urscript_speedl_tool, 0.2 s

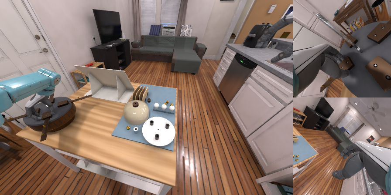R 389 79 335, 1 94 34, 4 -34 94, 59, tips 15 10 124, 21 84 125, 4 84 125. L -552 411 359, 4 99 -10, 84 2 54, 34, tips 14 -22 124, 20 -71 125, 4 -71 126. Base. Head 0 39. Camera 542, 0 63 78, 100 0 0

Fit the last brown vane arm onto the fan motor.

speedl(in_tool([0.098, -0.038, 0.111, 0.12, 0.07, -0.08]), a=5) # right
rq_move(157) # right
set_thumb([0.000, 0.047, 0.000]) # right
set_index([0.000, -0.045, 0.000]) # right
set_middle([0.000, -0.047, 0.000]) # right
speedl(in_tool([0.000, 0.000, 0.000, 0.00, 0.00, 0.00]), a=5) # left
rq_move(198) # left
set_thumb([-0.007, 0.102, 0.027]) # left
set_index([0.001, -0.061, 0.016]) # left
set_middle([-0.001, -0.041, 0.013]) # left
set_base([0.000, 0.000, 0.00])
set_head([0.00, 0.00])
